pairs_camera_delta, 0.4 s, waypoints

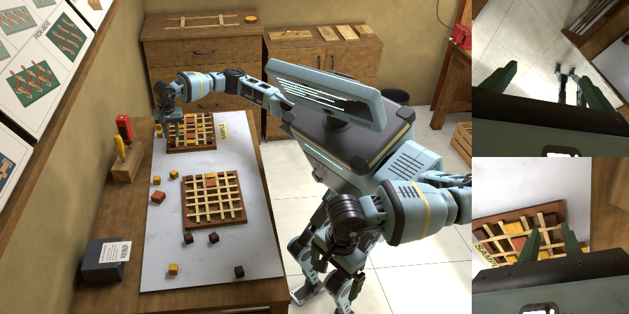R -274 -96 1665, 3 78 63, -99 10 -8, 37. L 229 283 919, 3 78 63, -58 -50 64, 110. Base. Camera 1057, -3 -78 -63

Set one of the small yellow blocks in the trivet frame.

R: position x=-71 y=-45 z=+78 rotation rx=+0.6 ry=+0.4 rz=+1.1 | base forward=+0 left=+0 turn_left=+0.0
